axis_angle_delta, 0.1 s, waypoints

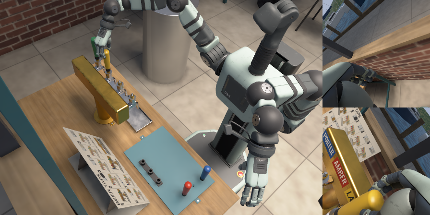R 478 -508 376, -1 1 -100, 91 41 0, 24, tips 12 22 104, 20 58 105, 5 58 105, -9 34 51. L 498 300 543, 1 0 -100, -66 -75 -1, 81, tips 13 10 103, 18 -89 104, 3 -89 105, -11 -90 102. Base. Camera 863 337 1237, -39 -43 -81, -80 60 7

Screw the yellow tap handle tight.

right position: 0.0 0.0 0.1; rotation: -0.02 0.01 -1.00 28.5; gripper: 1.0; thumb: 0.3 2.5 -0.9; index: -0.2 -1.4 -0.4; middle: -0.1 -1.3 -0.5; ring: 0.0 0.0 -0.2
left position: 0.0 0.1 0.0; rotation: 0.07 0.06 -1.00 0.2
base: 0.0 0.0 0.0
